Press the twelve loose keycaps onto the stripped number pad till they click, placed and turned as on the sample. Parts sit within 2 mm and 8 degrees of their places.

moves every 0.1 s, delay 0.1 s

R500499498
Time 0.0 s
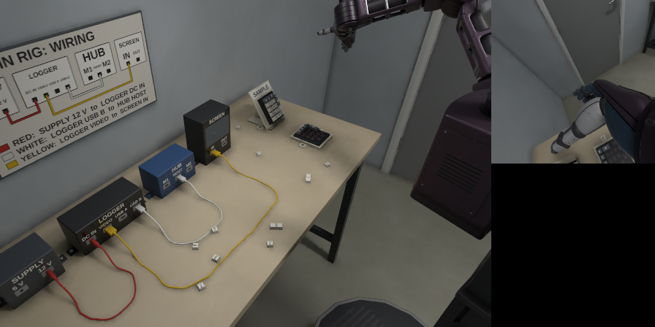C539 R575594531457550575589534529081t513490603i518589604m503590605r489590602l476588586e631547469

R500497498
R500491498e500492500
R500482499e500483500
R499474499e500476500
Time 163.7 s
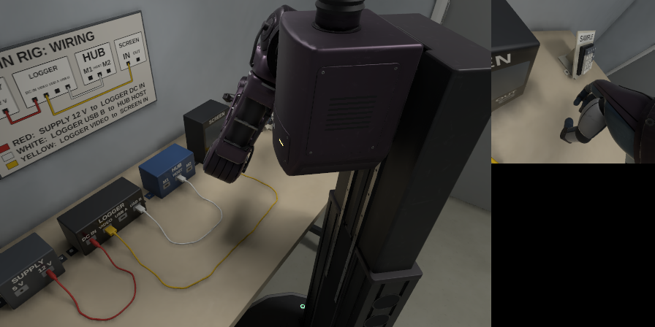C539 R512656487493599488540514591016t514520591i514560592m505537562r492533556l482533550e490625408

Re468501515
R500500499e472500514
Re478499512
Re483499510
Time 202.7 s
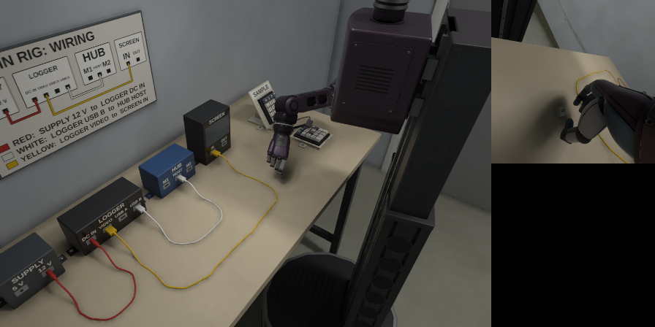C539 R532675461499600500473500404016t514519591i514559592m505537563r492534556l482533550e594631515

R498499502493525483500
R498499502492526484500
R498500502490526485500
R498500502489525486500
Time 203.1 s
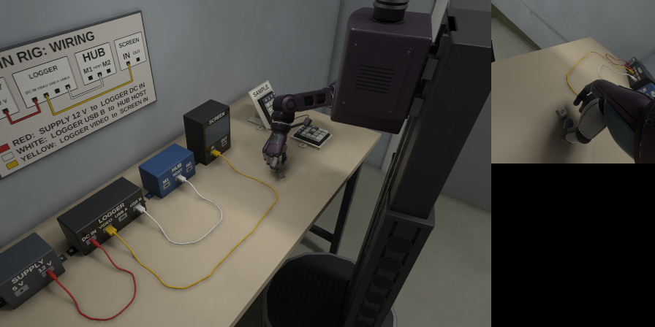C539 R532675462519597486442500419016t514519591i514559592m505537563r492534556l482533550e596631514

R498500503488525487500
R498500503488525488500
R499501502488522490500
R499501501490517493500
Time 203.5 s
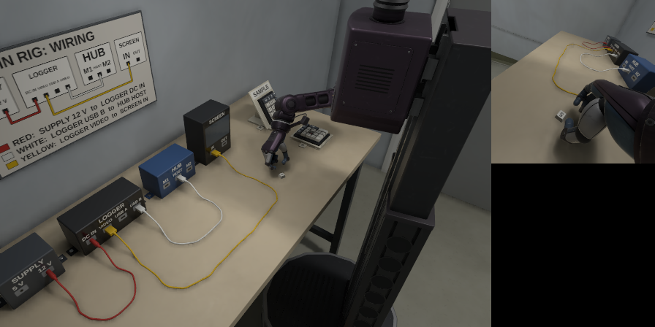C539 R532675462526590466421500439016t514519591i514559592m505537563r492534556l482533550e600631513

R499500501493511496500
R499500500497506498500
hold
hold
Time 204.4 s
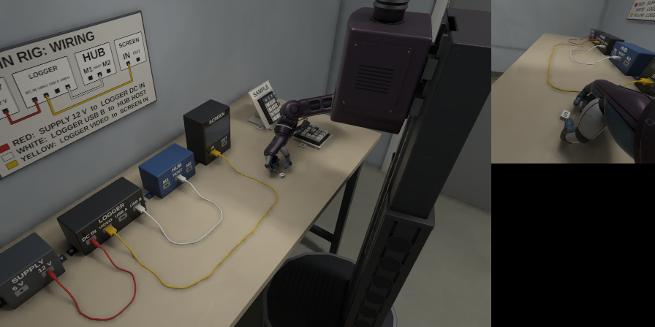C539 R533679460525585454412500452016t514519591i514559592m505537563r492534556l482533550e605633509

R502510494
hold
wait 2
Rt501505500i501495500
hold
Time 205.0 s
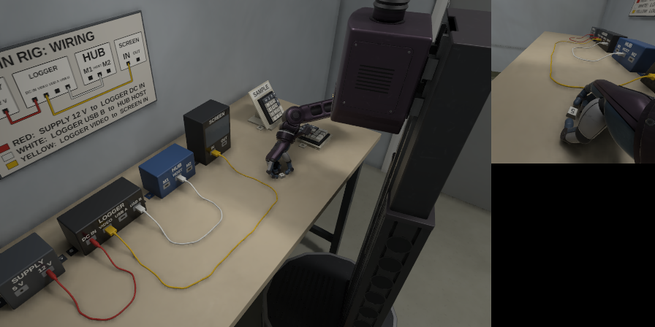C539 R534682459525585454412500453016t514519591i514559592m505537563r492534556l482533550e606633508

Ri501495500
Rt500502500i500495500
Ri500495500
Rt500502500i500495500
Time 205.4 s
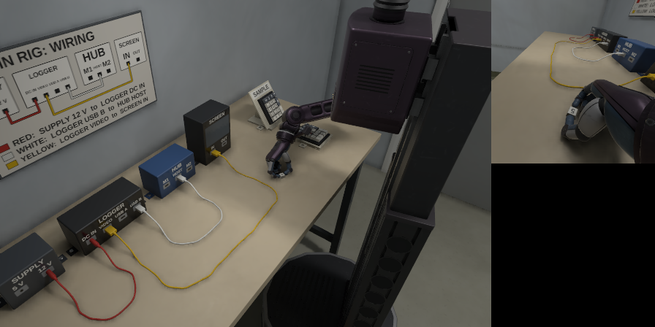C539 R534682459525585454412500452008t514524591i515553592m505537563r492534556l482533550e606633508

Rt500503500i500495500
Rt500499500i500499500
Rt500500499i500499499m500500499r500500499l500500499
hold
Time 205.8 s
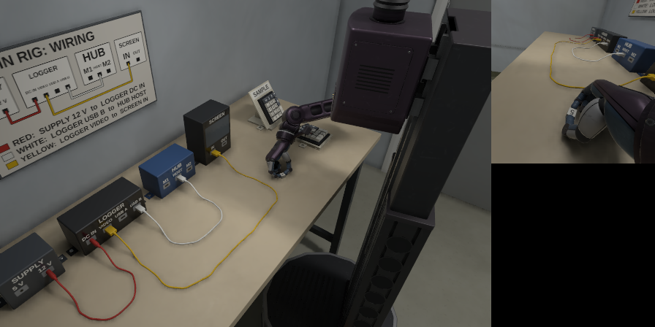C539 R534682459525585454412500452007t514524591i515550592m505536562r492534555l482533550e606633508

Rt500502499i500498499m500500498r500500498
hold
Rl501500499
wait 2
R500487500e502499501
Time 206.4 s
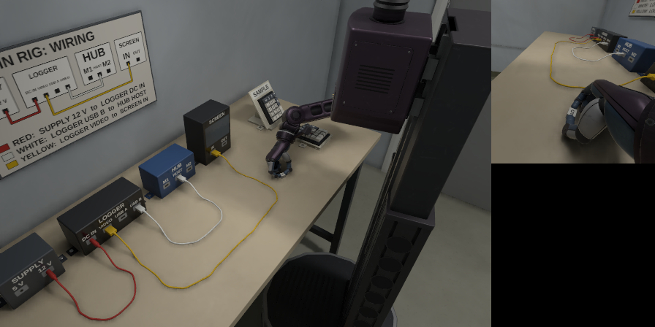C539 R534682459525585454412500452006t514525591i515550592m505537560r492534554l482533549e606633508

R501474501500498500500
R504467507500492500500
R507470514500484500500
R510480519500477500500
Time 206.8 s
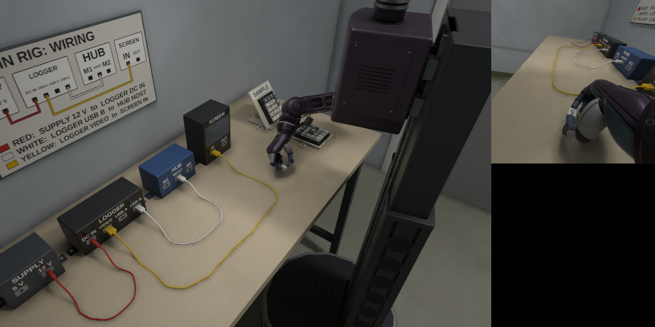C539 R535673461528585456415500447006t514525591i515550592m505537560r492534554l483533548e606632510

R512491522499474499500e479480531
R513498523499473499500e477477532
R513499523500474499500e476476530
R513499523500474500500e477478525
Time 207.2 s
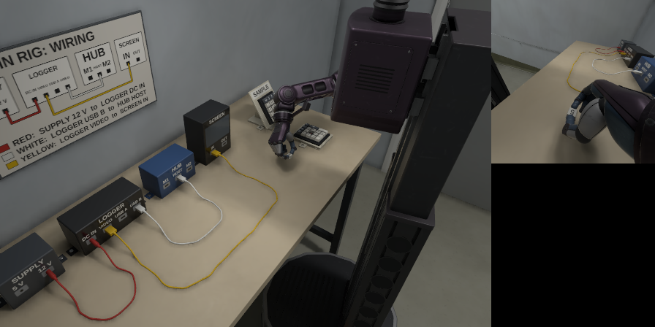C539 R541669469541585467438500422006t514525591i515550592m505537560r492534554l483533548e599624522

R513499522500474500500e478480521
R513500522500474500500e478482517
R514500522500474499500e479483514
R513499521500475499500e480482513
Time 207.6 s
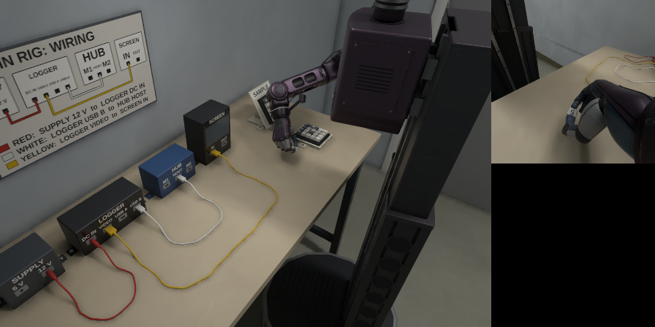C539 R547669480550585485472500404006t514525591i515550592m505536560r492534554l483533548e588615532

R513499520500476500500e478479514
R512499519500476500500e476475515
R512499520501476500500e475473514
R512499521501476500500e474472512
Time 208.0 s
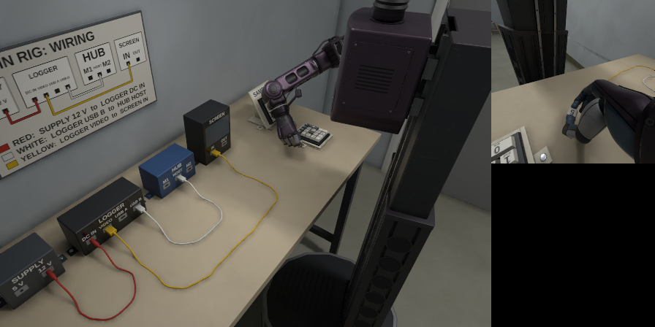C539 R552669489552585502505500400006t514525591i515550592m505536560r492534554l483533548e579606537

R514499521500475500500e475474509
R515499522500474499500e476473508
R515499522500474499500e477476505
R515499523501474499500e478478503
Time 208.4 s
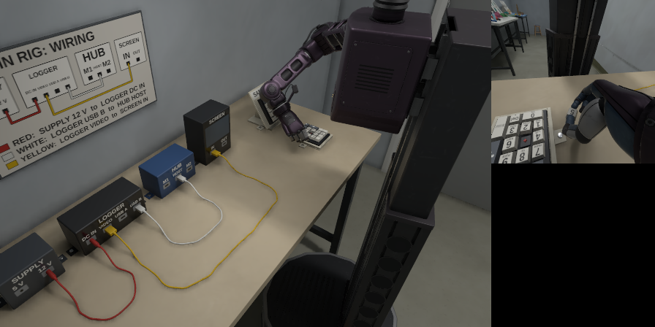C539 R557668498549585519537500407006t514525591i515550592m505536560r492534554l483533548e570596540

R515499522501474500500e481480502
R515499521500473500500e483482501
R514499521500474500500e485484500
R512502518500477499500e486488499
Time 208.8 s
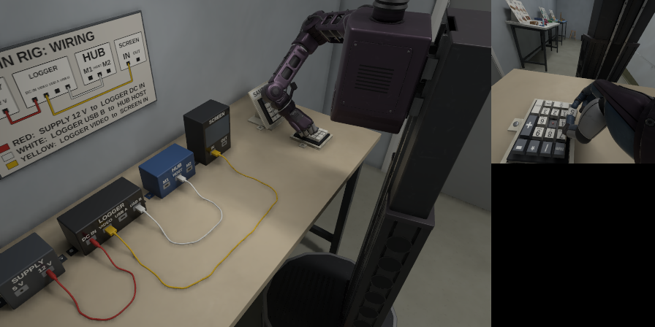C539 R562668506540585533564500423006t514525591i515550592m505536560r492534554l483533548e565590541

R510505514501482500500e487492498
R507511509501488500500e486497496
R504514505500493500500e486499495
R501511502
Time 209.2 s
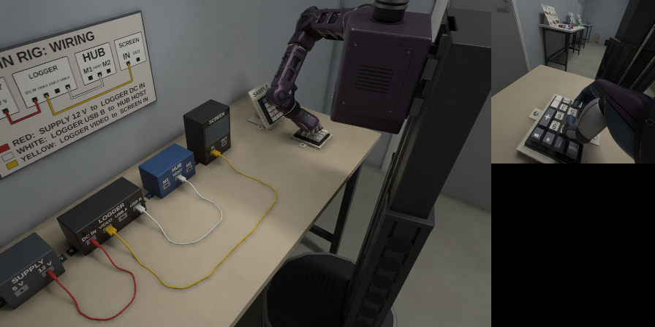C539 R565671512532585542579500439006t514525591i515550592m505536560r492534554l483533548e560586540

hold
hold
hold
hold
hold
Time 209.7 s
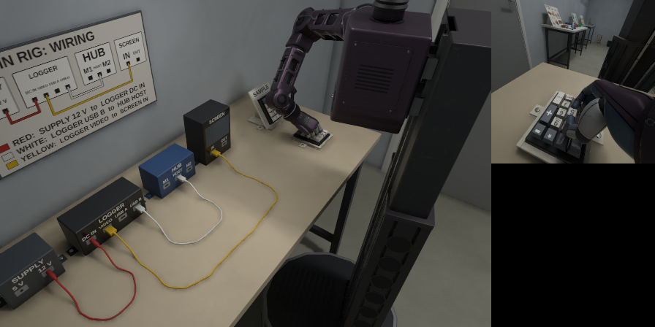C539 R565673513532585542580500440006t514525590i515550592m505536560r492534554l483533548e557587539

R501499498
hold
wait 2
R500501499500502500500
R500502499501503500500
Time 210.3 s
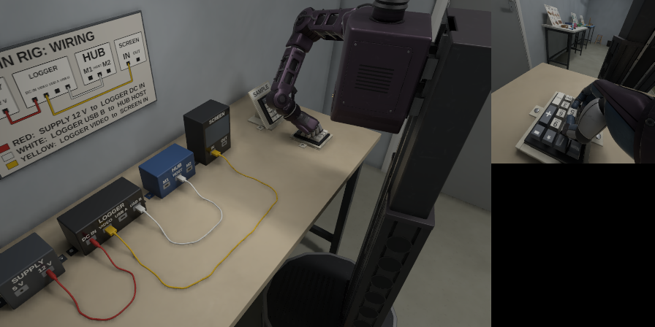C539 R566673512532585542580500440006t514525590i515550592m505536560r492534554l483533548e557587539

R500504499501503500500
R500504499500502500500
hold
Rt500501500
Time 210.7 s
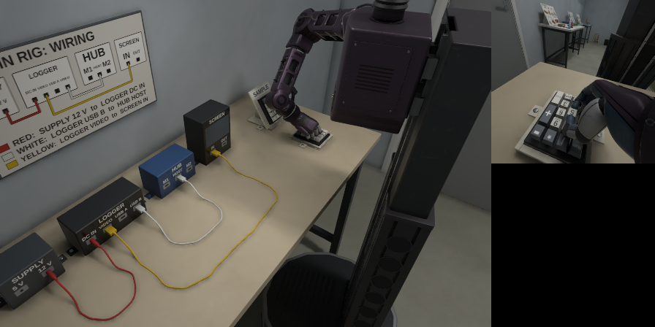C539 R566674512533585541578500437006t514525591i515550592m505536560r492534554l483533548e557588539

Rt500501500i500499500
Rt500499500i500501500
Rt500497500i500504500
Rt499494500i499506500
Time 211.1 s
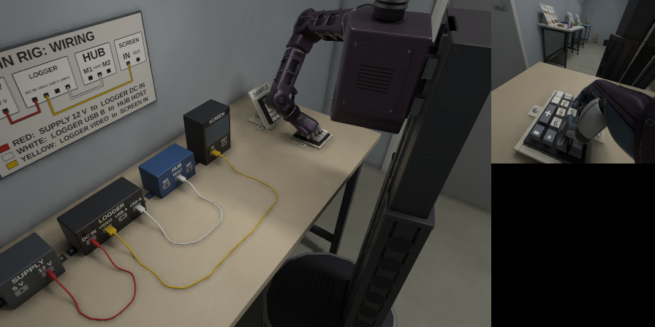C539 R566674512533585541578500437006t515525591i515550592m505536560r492534554l483533548e557588539

Rt499491502i499511500m500500501r500500501l500500501
Rt498491502i498511500
Rt498493501m500500502l500500501
Rt498494500i499505500r500500501l500500501
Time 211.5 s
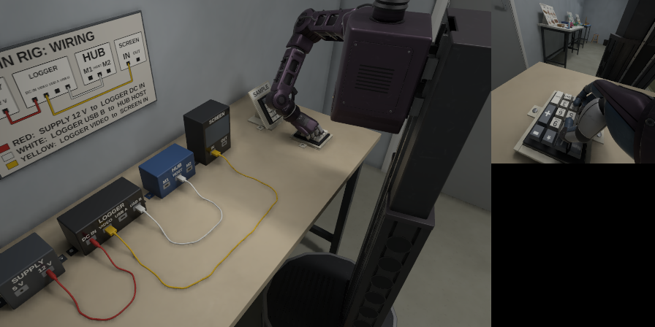C539 R566674512533585541578500437018t515518591i514561591m505536561r492533554l482533549e558588539

R498496501501500501500
R497492502503500503500i499502501
R495492503504500505500t500502500i500498500
R494495503505500506500t501505500i501496500
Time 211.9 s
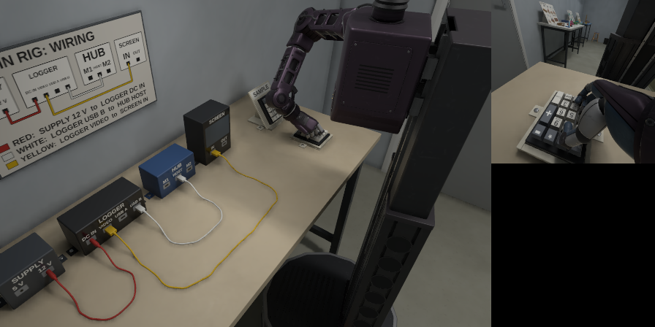C539 R565673513531585542577503437024t513513591i513564592m505536562r492533555l482533550e558586540

R493498504505500506500t501506500
R494499503505500506500
Ri500499500
hold
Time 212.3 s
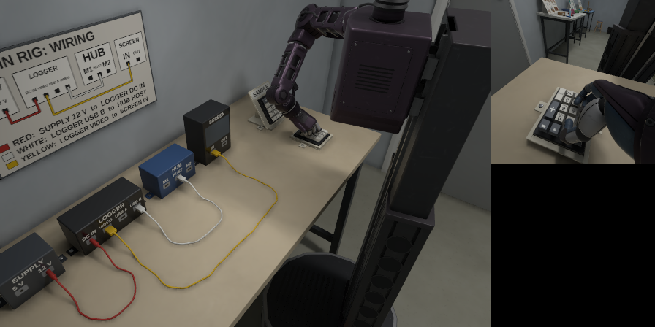C539 R562672515524584548577513437016t514519591i514560591m505536562r492533555l482533550e559584541

hold
hold
R498503502
R496506504
R496509504
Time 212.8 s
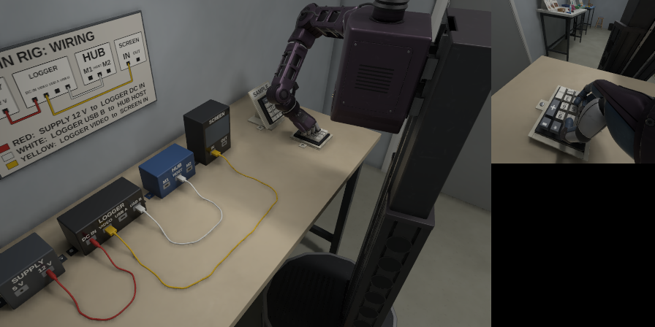C539 R562672515524584548577514437016t514520591i514560591m505536562r492533555l482533550e559584541

R498509502
R500510502
R500511504i499500502
R499510505501500501500
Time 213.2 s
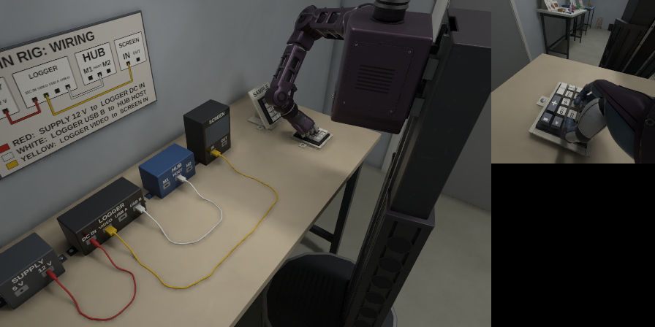C539 R561674516525584548577513437015t514520591i515558589m505536562r492533555l482533550e558586540

Ri498502505
Ri498502506
Ri497503507
hold
R498503506t498488501i494518507
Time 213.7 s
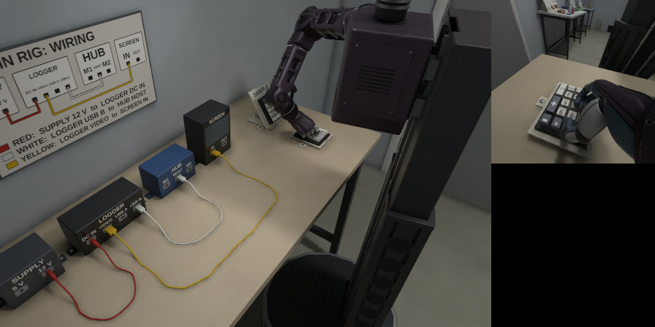C539 R562674515525584547577512437014t514520591i515557589m505536562r492533555l482533550e558586540

R496492506t499488501i494521507
R486484506500500500500i494523506e497486502
R471481505498500497500i495519502e483486496
R456481504497500495500i498505498e467485488
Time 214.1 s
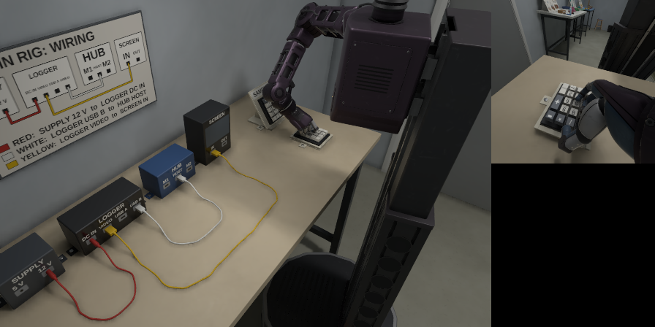C539 R556670518526585546577511437037t513508592i511580596m505536562r492533555l482533550e557582540

R448483504496500494500i501493497e460488482
R452487505496500494500i502490497e462490480
R462491505497500495500e468492481
R477494502e478492486
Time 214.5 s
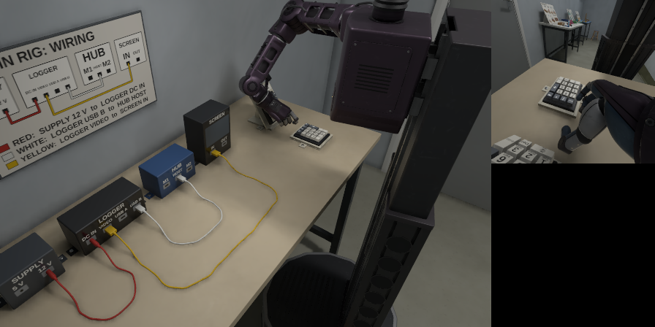C539 R540665520532585542577502437034t513508592i512573593m505536562r492533555l482533550e545579535

R489497500i500499500e488495492
R497499499500500500500
hold
hold
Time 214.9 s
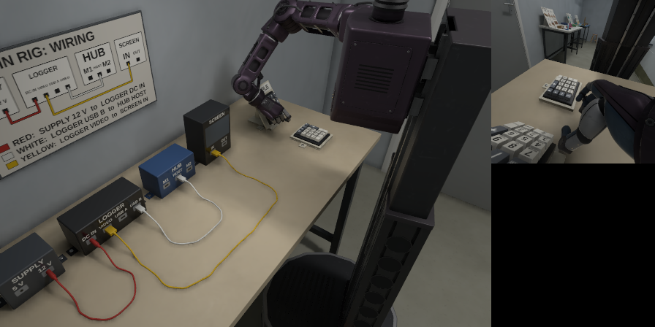C539 R536664520533585541577500436033t513508592i512571592m505536562r492533555l482533550e539577531

hold
hold
hold
hold
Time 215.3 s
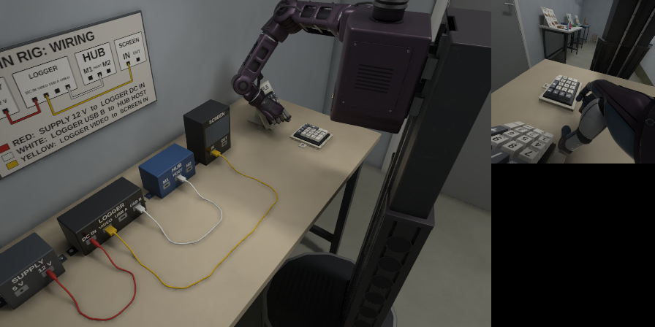C539 R536664520533585541577500437033t513508592i512571592m505536562r492533555l482533550e539577531

hold
hold
hold
hold
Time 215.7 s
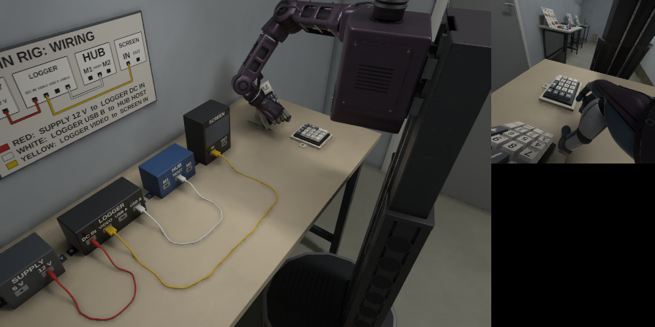C539 R536664520533585541577500437033t513508592i512571592m505536562r492533555l482533550e539577531

done
